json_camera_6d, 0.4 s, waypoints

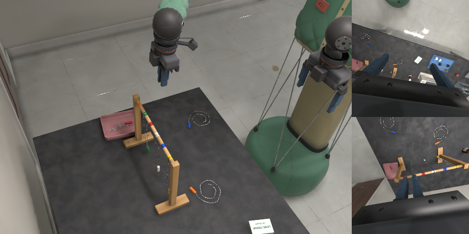R -43 -118 1142, -10 69 72, 44 68 -59, 12. L 403 -63 1024, -4 67 74, 50 66 -56, 110. Camera 1145, 4 -67 -74
{"right": {"position": [-0.043, -0.118, 1.142], "rotation": [0.894, -0.257, 0.368, 0.438, 0.678, -0.591], "gripper": 0.012}, "left": {"position": [0.403, -0.063, 1.024], "rotation": [0.864, -0.347, 0.365, 0.502, 0.655, -0.565], "gripper": 0.110}}

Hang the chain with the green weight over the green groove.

{"right": {"position": [-0.028, -0.133, 1.134], "rotation": [0.892, -0.264, 0.367, 0.442, 0.675, -0.590], "gripper": 0.012}, "left": {"position": [0.403, -0.063, 1.024], "rotation": [0.864, -0.347, 0.366, 0.502, 0.654, -0.565], "gripper": 0.110}}
